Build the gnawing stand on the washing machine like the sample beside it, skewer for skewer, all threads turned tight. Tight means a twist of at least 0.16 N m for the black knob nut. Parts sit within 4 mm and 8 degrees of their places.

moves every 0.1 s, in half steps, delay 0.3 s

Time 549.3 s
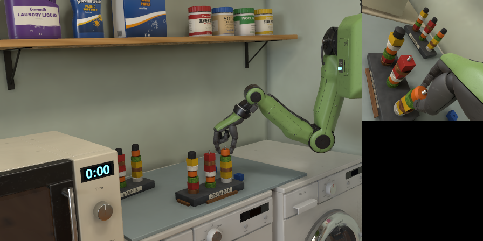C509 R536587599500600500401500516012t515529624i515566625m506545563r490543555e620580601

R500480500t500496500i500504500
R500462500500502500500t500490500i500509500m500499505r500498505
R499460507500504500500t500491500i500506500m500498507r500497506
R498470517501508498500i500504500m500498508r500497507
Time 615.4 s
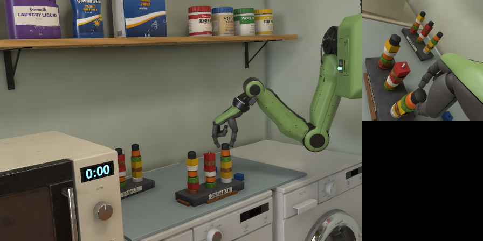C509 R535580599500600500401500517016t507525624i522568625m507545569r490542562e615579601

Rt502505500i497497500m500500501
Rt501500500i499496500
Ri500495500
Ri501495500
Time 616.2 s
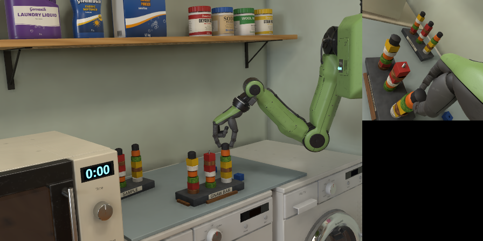C509 R535580599500600500401500517015t515524624i515564626m506544574r490540566e615579601

Rm500500497r500500497
Rm500500497r500500497
Rm500500497
Rm500500497r500500497
hold
Rm500500497r500501497
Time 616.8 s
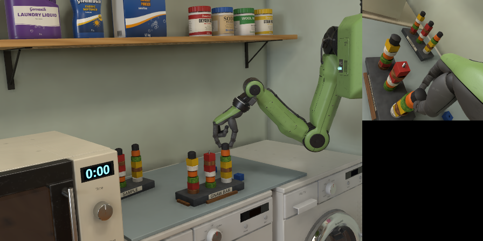C509 R535581599500600500401500517012t515527624i516564625m506544571r490541562e615579601

hold
hold
Rm500500497r500501498
hold
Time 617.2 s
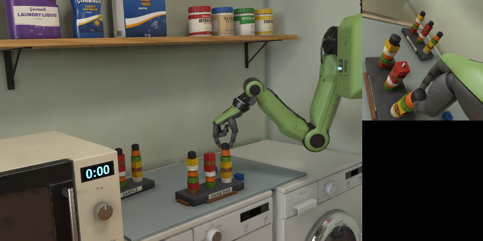C509 R535580599500600500401500517012t515527624i516564625m506544567r490541558e615579601

hold
Rm500501499r500501499
Rt502517495i502483494m500500501r500500501
Rt501503499i501497499m500500502
Rt500495500i501505500m500499503r500499503
Rt496496500i504504500m500500503
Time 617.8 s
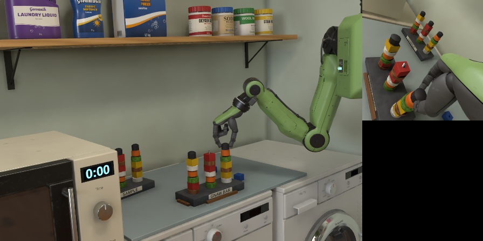C509 R535580599500600500401500517013t515527624i516564625m506544563r490543556e615579601

Rt490499500i509501500m500500503r500499503
Rt485505500i513496500
Rt486508500i512493500m500500502
Rt493510500i506491500r500500501
Rt504512500i498488498r500500501
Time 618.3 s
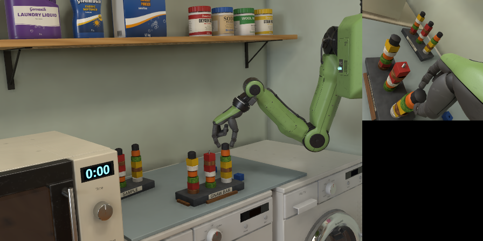C509 R535580599500600500401500517018t511523624i521567625m506544567r490542559e615578601

Rt512516498i491484495m500500501
Rt514516497i491484494r500500501
Rt515510499i492487495m500500501
Rt516509499
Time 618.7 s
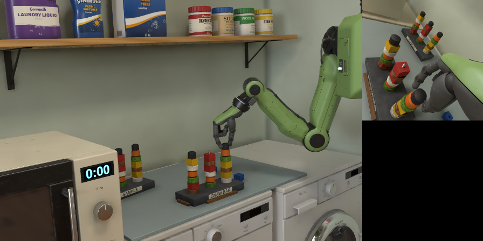C509 R535580599500600500401500517003t499533624i531558625m506544569r490541561e615578601

Rt517510498i492487494
Rt517512496i492486493
Rt518513496i492486493r500500501
Rt518514495m500500501
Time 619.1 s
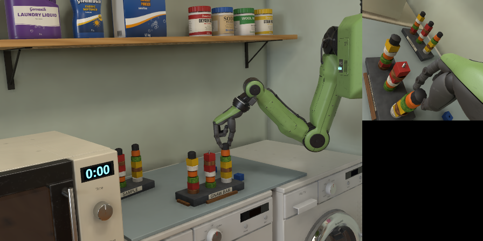C509 R535580599500600500401500517003t501533624i529558626m506544570r490541562e615579601

Rt519515495i494485493
Ri495485494
hold
Rt513495501i496505500
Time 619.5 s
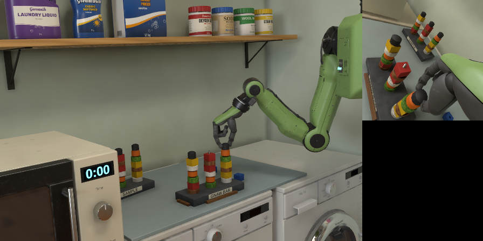C509 R535581599500600500401500517006t501531623i523560625m506544570r490541562e615579601

Rt512492501i498507500
Rt509493501i501507500
Rt497498500i507503500
Rt487503500i514497500
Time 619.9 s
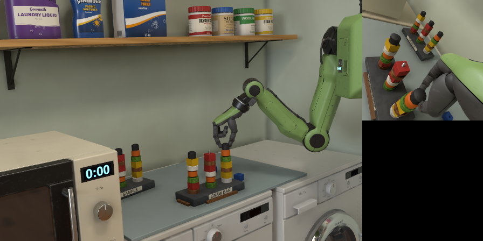C509 R535581599500600500401500517009t506529623i516562625m506544571r490541562e615579601

R500500503500500500500t483508500i515492500
Rt488509500i510491500
Rt499511500i501490499
Rt509515499i493486496
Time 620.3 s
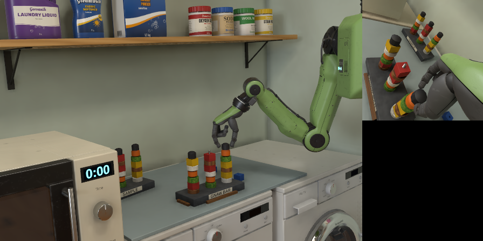C509 R535580599500600500401500517018t509523624i522567625m506544571r490541562e615579601

Rt514517498i490483494
Rt516510499i493487495
Ri493487495
Rt516511498
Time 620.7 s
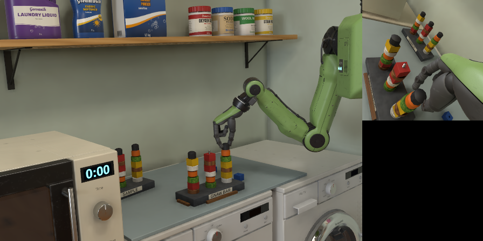C509 R535580599500600500401500517003t500533624i530557625m506544571r490541562e615579601

Rt515512496i491487493
Rt516513496
Rt518514495i492486493
Ri494485493
R502498501t519515495i495485494
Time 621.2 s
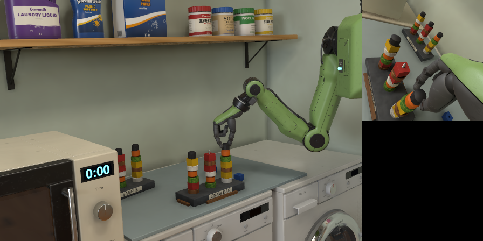C509 R535580599500600500401500517004t502532624i528558625m506544571r490541562e615579601

hold
Rt513513497i499487495
Rt512503500i499497498
Rt512493501i498506500
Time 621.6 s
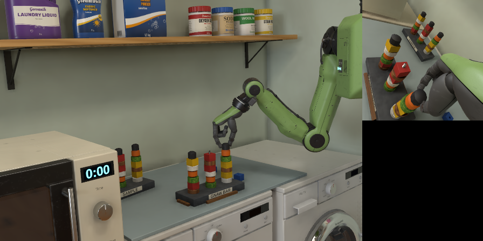C509 R535581599500600500401500516007t503530623i519561625m506544571r490541562e615579601

Rt512492502i499507501
Rt509494501
Rt502498500
Rt499499500i501501500
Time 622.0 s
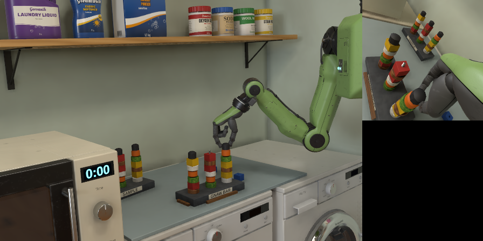C509 R535581599500600500401500517011t507528623i516564625m506544571r490541562e615579601

Rt500501500i500501500
Rm500500501r500500501
Rt500501501i499501500m500500502r500499503
Ri499502500m500500503r500499503
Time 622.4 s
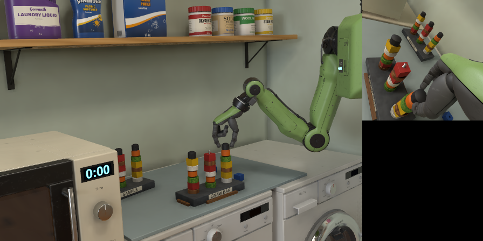C509 R535580599500600500401500517019t516522624i516568626m506544571r490541562e615579601

R500496500t499496501i499506500
R500480500t500494500i500507500
R499464502500502500500
R497464510501504498500
